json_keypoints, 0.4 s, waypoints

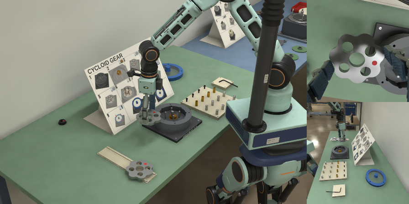R 190 456 102, 0 1 -100, 87 -49 0, 100. Base. Camera -1148 811 1064, 81 -22 -55, -27 -96 0
{"arm": {"points": [189.7, 455.2, 221.7, 137.6, 485.9, 101.9, 242.1, 426.9, 101.5]}, "base": [0.0, 0.0, 0.000]}

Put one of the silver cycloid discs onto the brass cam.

{"arm": {"points": [241.8, 350.6, 220.2, 193.6, 378.2, 100.2, 290.2, 323.3, 100.3]}}
